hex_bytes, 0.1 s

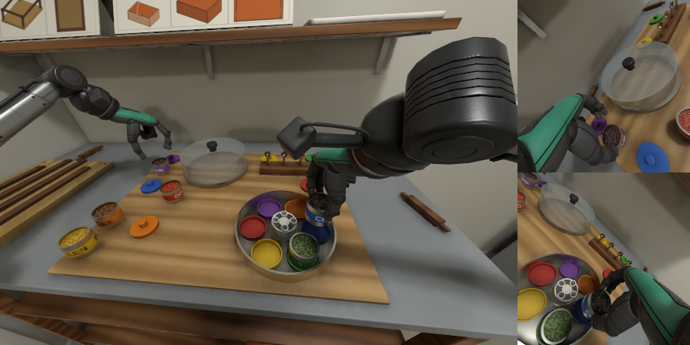R 107 229 228, 0 100 1, -8 -1 100, 43, tips 15 17 124, 24 75 125, 6 75 125, -10 42 56, -22 42 51. L -321 232 465, 1 100 -1, -58 0 -81, 59, tips 15 -10 124, 23 -84 125, 7 -83 125, -10 -40 66, -22 -39 59. Base. Camera 330, -2 58 82, 100 4 0

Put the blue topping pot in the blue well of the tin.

800800800800800800B678008008008008008008008008008008008008008008007D0802826800800800624800800800800800800800800800800800800800800800800800800
